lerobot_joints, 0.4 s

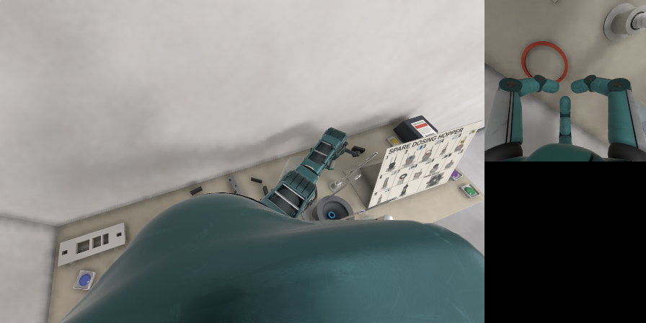R joints 61 39 50 -11 -50 -163, 346 -508 807, 0 0 -100, -28 96 0, 22, tips 0 -20 136, 17 10 136, -17 10 136. Torso joints 684. Base. Head -20 62. Camera 90 -22 1559, 44 -16 -88, -34 -94 0
{"j1.pos": 60.8, "j2.pos": 39.5, "j3.pos": 49.6, "j4.pos": -10.9, "j5.pos": -50.4, "j6.pos": -162.7, "grip.pos": 15, "thumb_x.pos": 0.0, "thumb_y.pos": -19.5, "thumb_z.pos": 136.3, "index_x.pos": 16.5, "index_y.pos": 9.5, "index_z.pos": 136.1, "middle_x.pos": -16.8, "middle_y.pos": 9.7, "middle_z.pos": 136.0, "t1.pos": 683.6, "forward.pos": 0.0, "left.pos": 0.0, "turn_left.pos": 0.0, "pan.pos": -20.0, "tilt.pos": 62.0}

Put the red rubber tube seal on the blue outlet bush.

{"j1.pos": 60.7, "j2.pos": 40.2, "j3.pos": 46.0, "j4.pos": -11.4, "j5.pos": -47.6, "j6.pos": -161.9, "grip.pos": 15, "thumb_x.pos": 0.0, "thumb_y.pos": -20.1, "thumb_z.pos": 136.8, "index_x.pos": 16.5, "index_y.pos": 9.4, "index_z.pos": 136.1, "middle_x.pos": -16.9, "middle_y.pos": 9.8, "middle_z.pos": 135.7, "t1.pos": 683.7, "forward.pos": 0.0, "left.pos": 0.0, "turn_left.pos": 0.0, "pan.pos": -20.0, "tilt.pos": 62.0}
